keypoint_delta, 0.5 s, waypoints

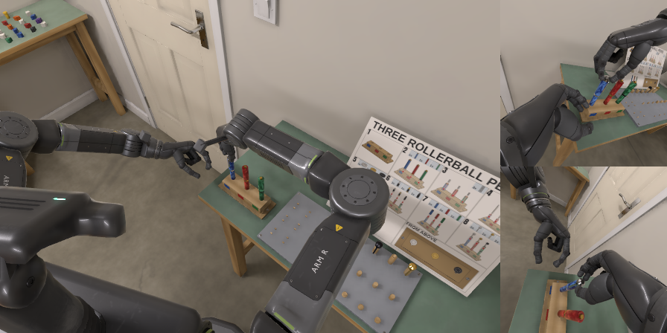R -96 721 601, 0 100 0, -40 0 92, 17, tips 15 31 125, 23 63 125, 6 63 125, -10 40 66, -21 39 59. L -187 787 597, 62 57 -54, -66 1 -75, 29, tips 15 -25 125, 24 -69 126, 6 -69 126, -10 -40 66, -21 -39 59. Base. Camera 868, -4 79 61, 100 5 0

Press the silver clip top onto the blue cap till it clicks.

R500500500493500515507500484t500505500i500496500m500496500r500500500l500499499 L500500500497500497503500503t500500500i500500500m500500500r500500500l500500500 B500500500
